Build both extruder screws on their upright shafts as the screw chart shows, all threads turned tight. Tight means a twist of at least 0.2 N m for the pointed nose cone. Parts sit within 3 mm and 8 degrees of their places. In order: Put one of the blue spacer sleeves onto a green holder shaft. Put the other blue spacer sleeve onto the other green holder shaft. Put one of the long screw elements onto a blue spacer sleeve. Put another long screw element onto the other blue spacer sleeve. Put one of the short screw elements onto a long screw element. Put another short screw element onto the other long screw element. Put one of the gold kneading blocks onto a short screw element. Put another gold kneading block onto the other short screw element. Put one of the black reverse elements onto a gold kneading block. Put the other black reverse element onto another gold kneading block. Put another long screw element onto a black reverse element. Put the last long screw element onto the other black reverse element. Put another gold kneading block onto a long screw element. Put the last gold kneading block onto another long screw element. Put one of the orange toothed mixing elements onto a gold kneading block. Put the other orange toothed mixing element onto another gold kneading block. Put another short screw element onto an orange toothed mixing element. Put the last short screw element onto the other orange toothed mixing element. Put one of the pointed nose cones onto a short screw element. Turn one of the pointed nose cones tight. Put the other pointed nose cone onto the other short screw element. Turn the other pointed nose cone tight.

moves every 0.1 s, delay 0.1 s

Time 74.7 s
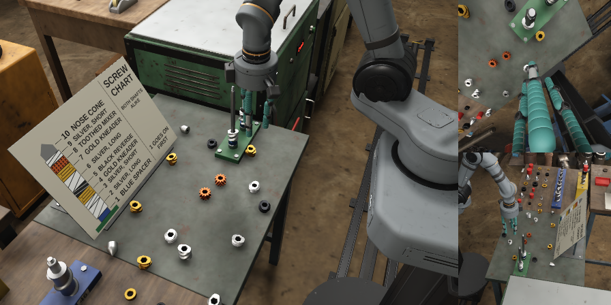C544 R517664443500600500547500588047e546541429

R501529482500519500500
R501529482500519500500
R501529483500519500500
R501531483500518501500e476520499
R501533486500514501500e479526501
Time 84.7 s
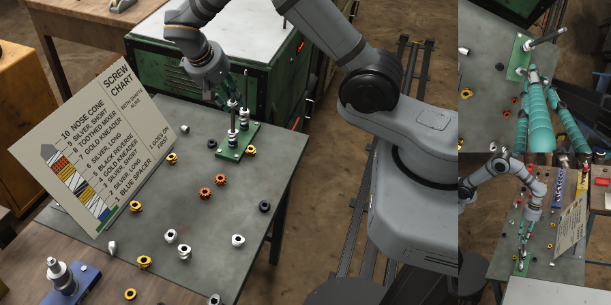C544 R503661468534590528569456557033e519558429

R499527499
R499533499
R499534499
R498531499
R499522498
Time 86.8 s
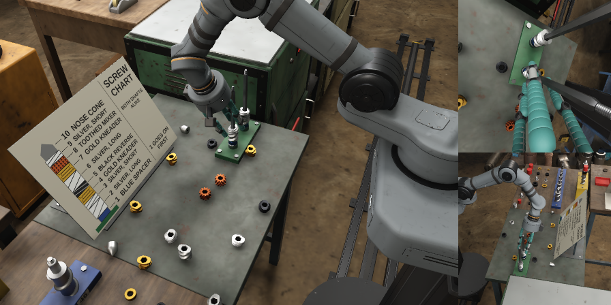C544 R502679467532591527570458558047e513567432

R498458498498500502500
R501453501495500506500
R503452502491500510500
R504453503488501513500
R503454502487501514500
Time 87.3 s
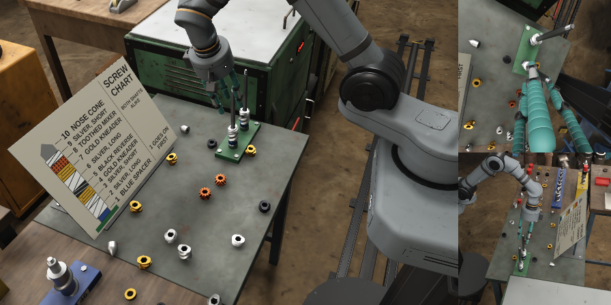C544 R502654467519597516574475562047e530550431

R503457501488500515500
R505462500491499515500
R510473499495498516500
R515485498499498517497
R518502497502497518500
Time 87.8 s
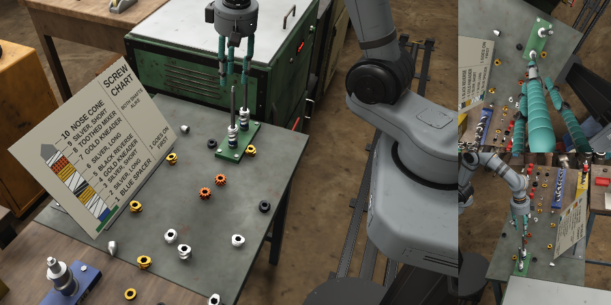C544 R505638467492600505575503566047e550540432

R518517496503497518500
R515523497503498514494
R511523499503499509500
R507523499502499506500e511505517
R506523499501499506500
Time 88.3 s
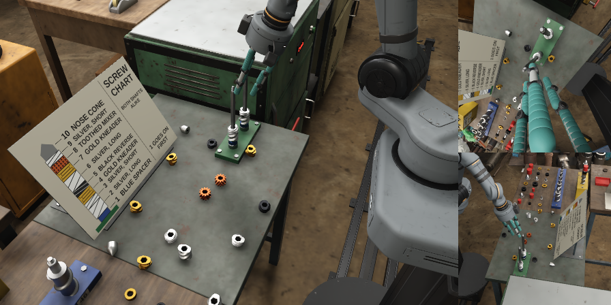C544 R512648465466594510570517569038e568536433

R508522500501499506494
R508521500501499505500
R506521499501499504500
R504521498500499504500
R503520497500499505500
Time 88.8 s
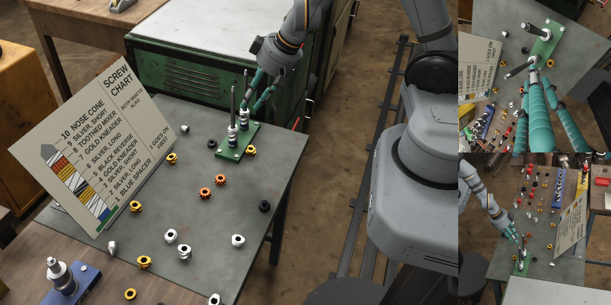C544 R516659466460591512568520571032e574543439

R502516497500499504500e512521497
R501508497e503509500
Re499500503
hold
hold
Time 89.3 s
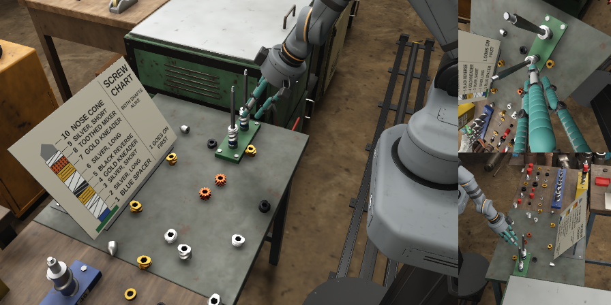C544 R516665465456589512566523571032e578550439

R500499500
hold
hold
hold
hold
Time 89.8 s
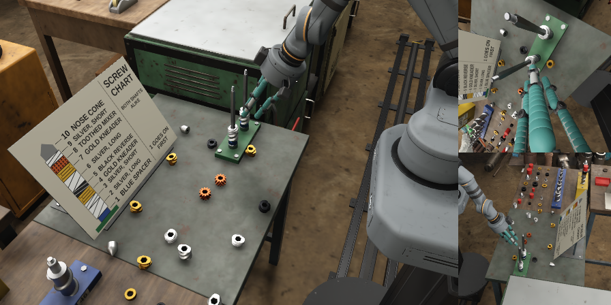C544 R516665465456589512566523571032e578550439

R501507499500500502494e499505501
R504526498501499505500
R508542499502499507490e499536506
R508546499503499508500
R504547503504499507497
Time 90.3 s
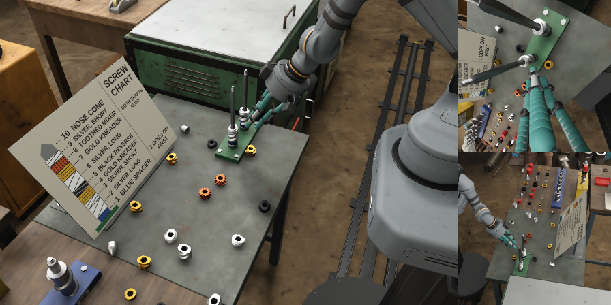C544 R518678463448585513563528573021e575562442

R499538505503499504500
R496522502
R498510499500500501500
R499503499500500501500
hold
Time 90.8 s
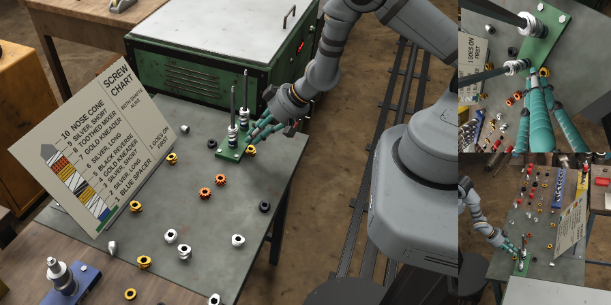C544 R518690465445582514561528574020e571573446

R500500500
R499501501
R495507502
R491513503e484511510
R492514504e482511511
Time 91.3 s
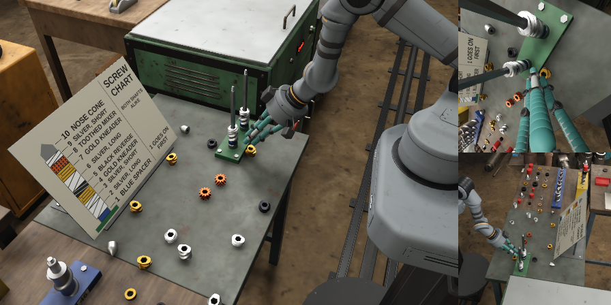C544 R516692465444582514561529574020e570574446

R495512503e488510507
R499510501e493509504
R500507500e494507504
Re496505502
hold
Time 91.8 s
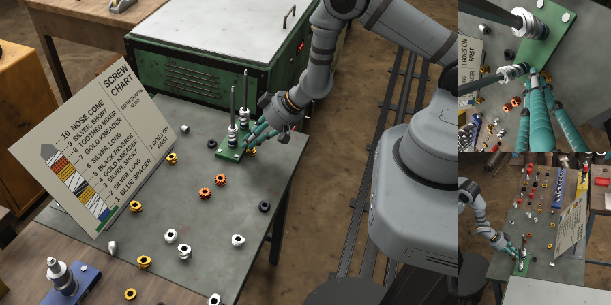C544 R515697466445582514561528574019e563579450

hold
R501502499
R505502497
R509502495
R511501494
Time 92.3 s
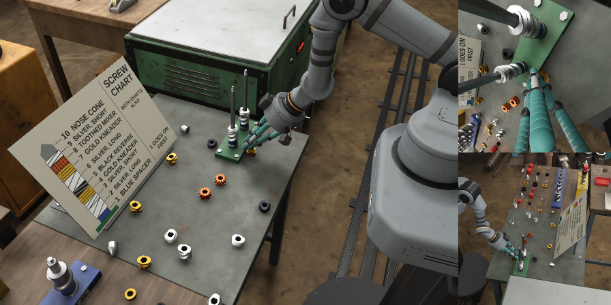C544 R516698465445582514561528574018e564579450

R511500495
R512500495
R511500495
R510499495
R507493497
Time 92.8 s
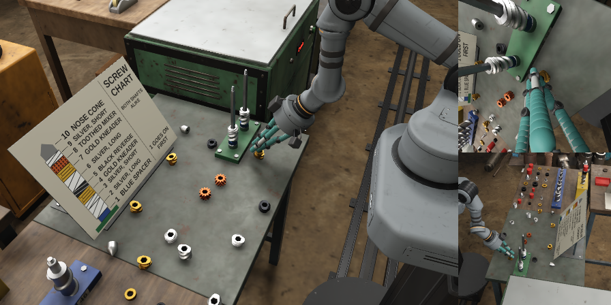C544 R523698462444582515561528574018e567579449

R504486498
R504484499
R506486499
R504492499
hold
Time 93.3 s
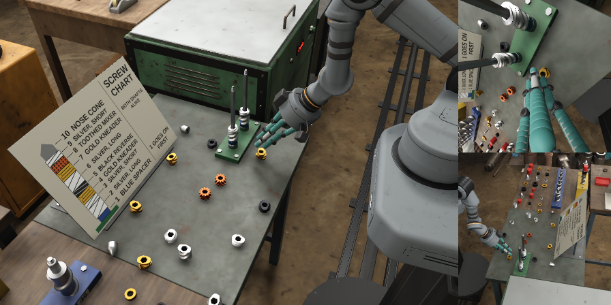C544 R525691461445582515561528574020e571572448

R500500500
hold
Re485500509
R500500500
R498501500500500498503
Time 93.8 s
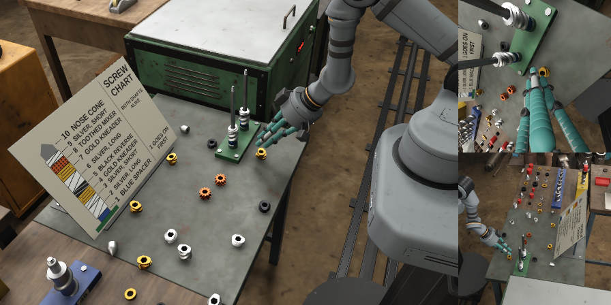C544 R526691461445582514561529574020e569572449

R499501500499499495500
R500501500498497491508
R499502501498496488500
R498503501498496485508
R498502500497496483500
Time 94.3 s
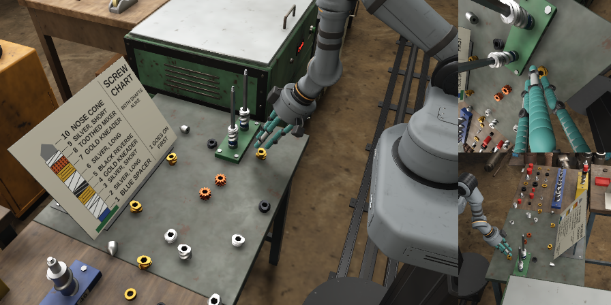C544 R525692462459591509561520576031e563567449

R499502500497495483509
R499502502498495483500
R499501502499496485507
R499501501499498489500
R499500501500499493500
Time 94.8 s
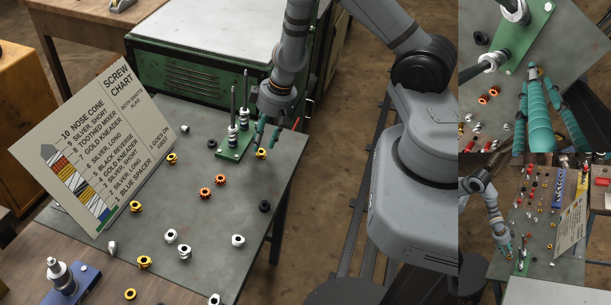C544 R524693462485599502559507580045e546562453

R499500502500499494500
R499500503500498494500
R498501500499498494500
R499500498499499496500
R500499498500500498500
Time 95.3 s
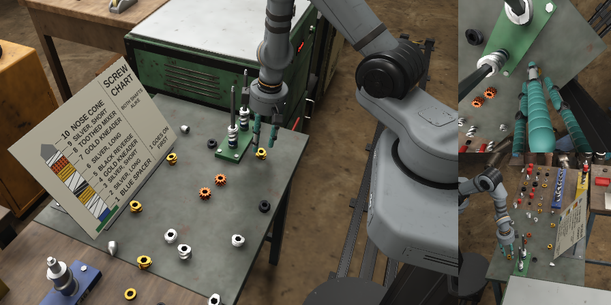C544 R524693462494600500557503582045e536562454

hold
hold
hold
Re503500498
hold
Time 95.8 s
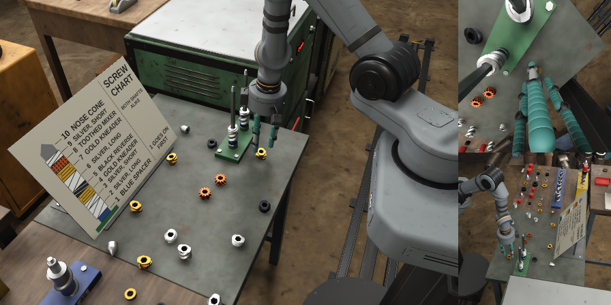C544 R524693462495600501558502582045e536561454

R501500501
Re503501500
Re504501499
Re505501498
Re505501498
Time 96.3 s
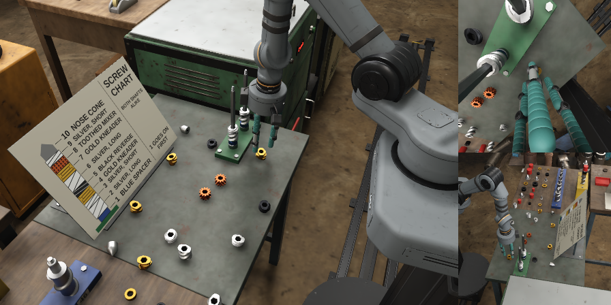C544 R524693462495600501558502582045e536562454

Re506501498
Re507501497
Re508502497
Re510502496
Re512503496
Re514503495
Re518504494
R500500500500500500503e522505492
R499500500500499498500e520506492
R499501500499499495500e512507493
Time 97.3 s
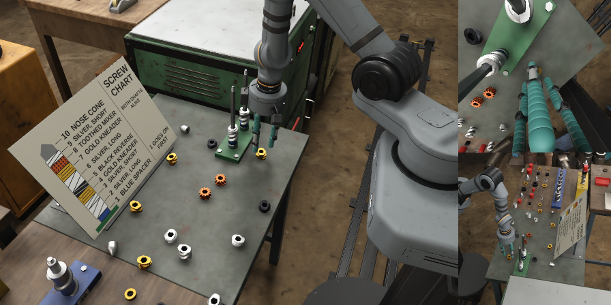C544 R524693462495600501558502582047e536562454

R501500500499499494500
R506501502
hold
hold
hold
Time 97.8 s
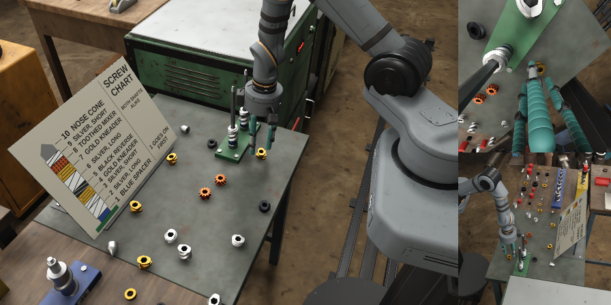C544 R524693461498600498556502583048e538563452

R503500505502500498500
hold
R499500499
hold
R501503500
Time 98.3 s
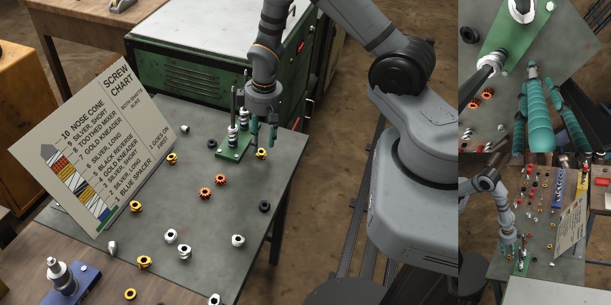C544 R524693462500600500556500583048e539563452

R501509500
R500513500
R500514499
R500514499
R500513499
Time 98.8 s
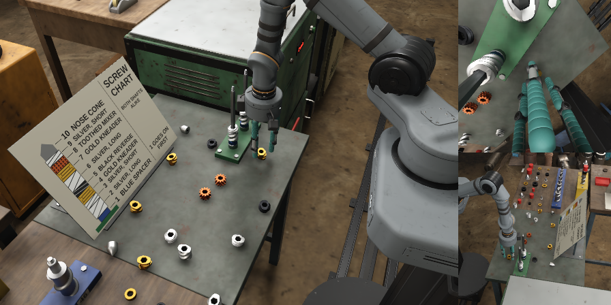C544 R524699462500600500556500583048e536567453

R500509499
hold
R500500500
hold
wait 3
R501500501
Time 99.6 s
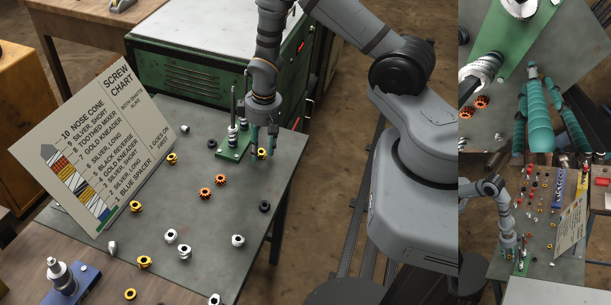C544 R524702462500600500556500583048e535571454

hold
hold
hold
R500500500500500500479
hold
hold
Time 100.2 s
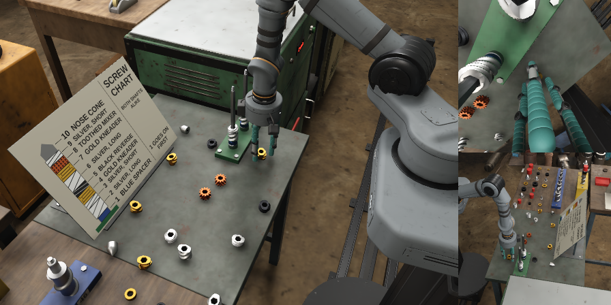C544 R525702462500600500556500583045e535571454

hold
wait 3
R500500500500500500495
hold
hold
hold
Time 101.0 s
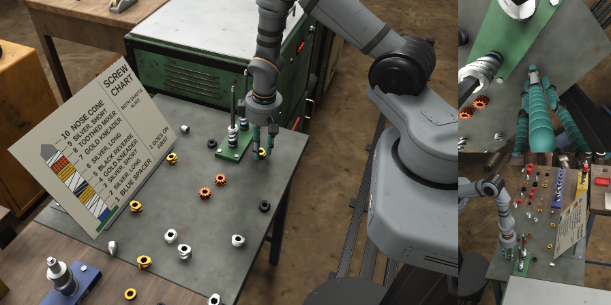C544 R525702462500600500556500583031e535571454

hold
R500489500
R500477500
R499463502
R497453506500501500500
R495448511499502500500
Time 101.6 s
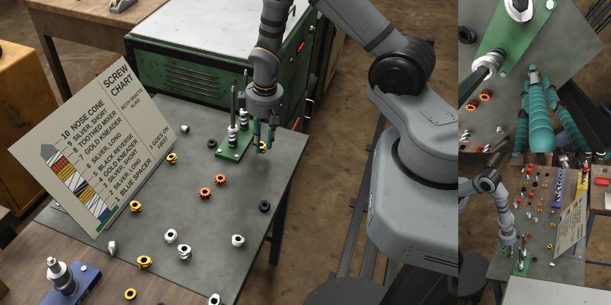C544 R525693462500600500556500583031e539563452

R494448515499503499500
R492448518500503499500
R491448519500504499500
R491448520500504500500
R491448521500503500500
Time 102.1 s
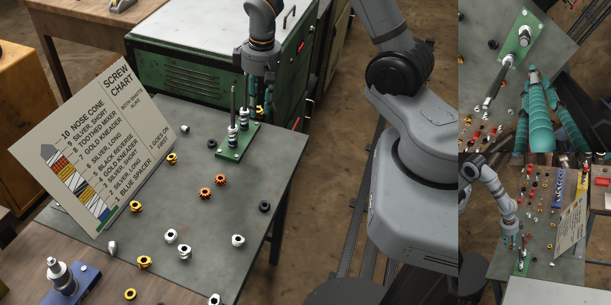C544 R521664470500600500561500580031e552547446

R491449522500504500500
R490451524500504499500
R488462529500505499500
R486476532500505500500
R489497525500504500500
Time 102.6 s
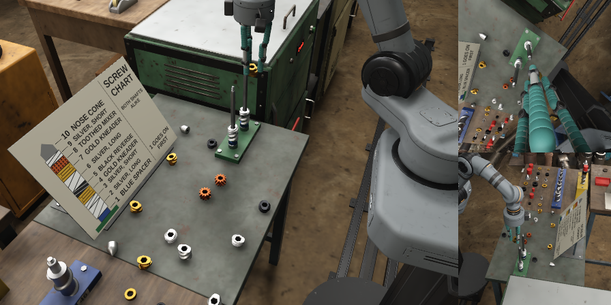C544 R516637484500600499567500574031e555545447

R494512514501502500500
R498512505
hold
hold
hold
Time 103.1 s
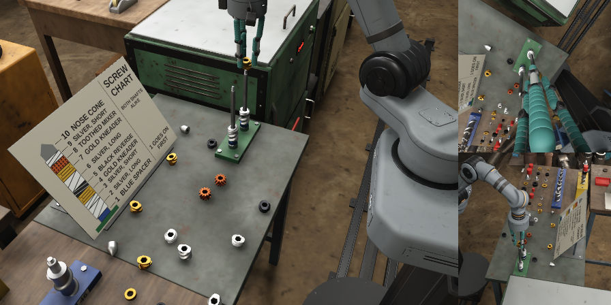C544 R514640489500600500569500572031e553548449

R499505500
R499510500
R500512500
R500512500500501500500
R500512500
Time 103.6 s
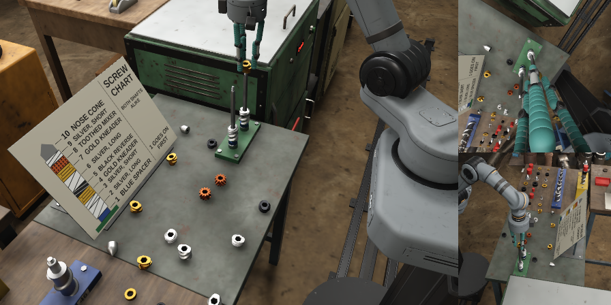C544 R514644490500600500569500572031e551549451

R500513500
R500515500
R500518500
R500525500
R500532500
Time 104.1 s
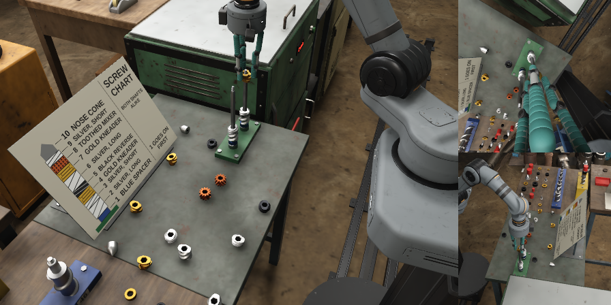C544 R513653489500600500570500572031e549552453

R500536500
R500536500
R500534500
R501531500
R500523500
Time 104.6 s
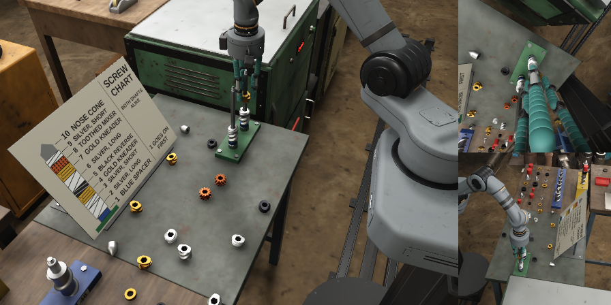C544 R513672490500600500570500572031e544561458

R500515500
R501507500
hold
hold
R500500500500500500516
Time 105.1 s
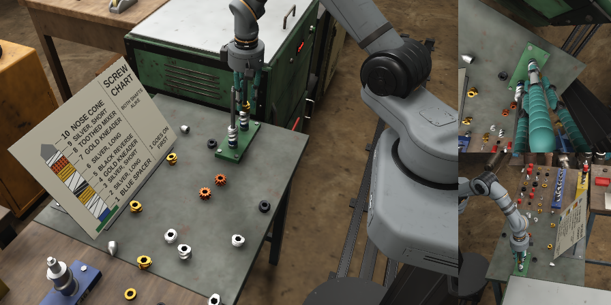C544 R513678490500600500570500572031e543563460

hold
hold
hold
hold
hold
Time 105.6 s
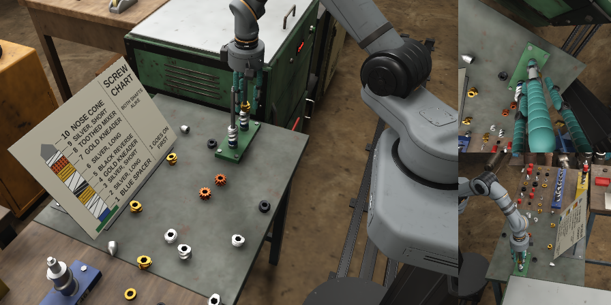C544 R513678490500600500570500572047e543563460

R500498499
R500490500
R500480500
R500467500
R500457500e515482489
